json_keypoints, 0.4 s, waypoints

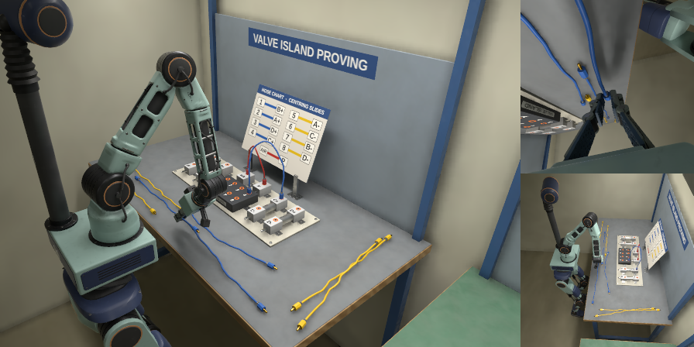R 291 108 71, -5 68 -73, -100 -9 -1, 16. Base. Camera -257 -981 899, 56 67 -48, 77 -63 2
{"arm": {"points": [297.0, 26.6, 158.8, 308.2, 109.5, 71.0, 272.8, 106.4, 70.7]}, "base": [0.0, 0.0, 0.000]}

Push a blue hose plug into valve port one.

{"arm": {"points": [344.2, 109.4, 213.6, 338.3, 168.9, 109.1, 319.0, 163.4, 109.0]}}
